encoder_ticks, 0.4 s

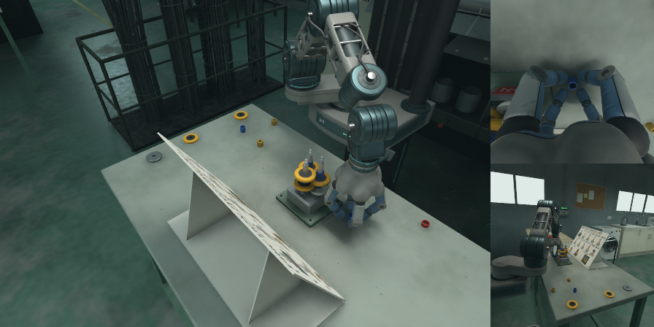R joints 34 -96 39 85 0 56 18, 408 307 876, 0 0 -100, 71 70 0, 30, tips 0 -25 157, 26 0 157, 0 24 158, -25 0 157. Torso joints 575. Base. Camera 894 598 1503, -41 -64 -65, -80 59 -6
2430,960,2490,3017,2044,2685,2250,30,0,-25,157,26,0,157,0,24,158,-25,0,157,575,0,0,2048

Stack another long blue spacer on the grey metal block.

2430,960,2494,3017,2044,2679,2249,14,0,-16,156,15,0,155,0,14,155,-14,0,156,575,0,0,2048
